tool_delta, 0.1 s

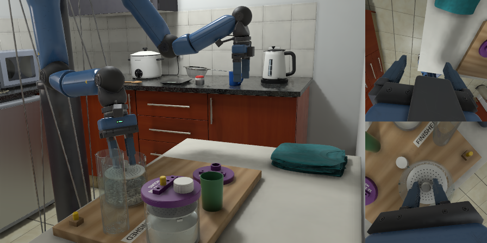R -167 329 874, 14 95 -28, -89 0 -45, 33. L 220 177 1353, 0 100 0, -44 0 -90, 94. Base. Camera 456, -1 25 97, 100 4 0

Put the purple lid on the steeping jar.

R509501473500500500510 B500500500
